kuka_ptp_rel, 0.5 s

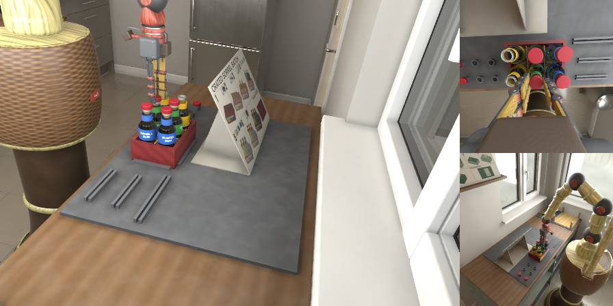R joints 8 2 49 108 1 20 -3, 422 -53 202, 1 0 -100, -10 -100 -1, 31. Torso joints 408. Base. Camera 747 -1034 649, -7 84 -53, 99 14 9

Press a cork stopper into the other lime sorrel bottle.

PTP_REL {A1 0.01, A2 -1.44, A3 -0.85, A4 0.87, A5 -0.30, A6 1.14, A7 0.30}
GRIP(0.9)
